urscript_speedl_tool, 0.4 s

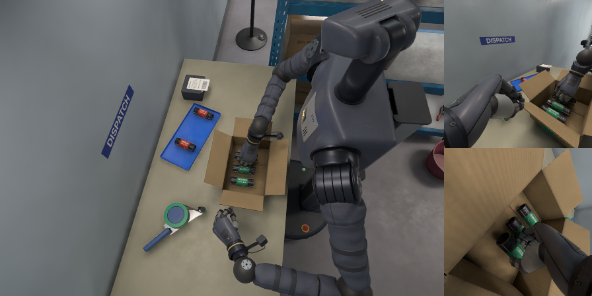R 45 1115 466, -22 93 30, -17 26 -95, 31, tips 15 26 124, 22 71 125, 4 71 126, -13 66 121, -27 67 110. L -32 952 175, 12 74 66, 76 35 -54, 0, tips 15 -41 124, 21 -51 126, 4 -49 124, -12 -51 122, -28 -53 110. Base. Camera 1164, -6 91 42, 100 7 0

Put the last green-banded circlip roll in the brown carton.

speedl(in_tool([0.009, 0.010, 0.033, 0.00, 0.00, 0.00]), a=5) # right
rq_move(214) # right
set_thumb([0.003, 0.000, 0.002]) # right
set_index([0.000, 0.000, 0.000]) # right
set_middle([-0.001, -0.003, 0.000]) # right
set_ring([0.000, 0.000, 0.000]) # right
set_little([0.000, 0.000, 0.000]) # right
speedl(in_tool([0.000, 0.000, 0.000, 0.00, 0.00, 0.00]), a=5) # left
rq_move(255) # left
set_thumb([0.000, 0.000, 0.000]) # left
set_index([0.000, 0.000, 0.000]) # left
set_middle([0.000, 0.000, 0.000]) # left
set_ring([0.000, 0.000, 0.000]) # left
set_little([0.000, 0.000, 0.000]) # left
set_base([0.000, 0.000, 0.000])
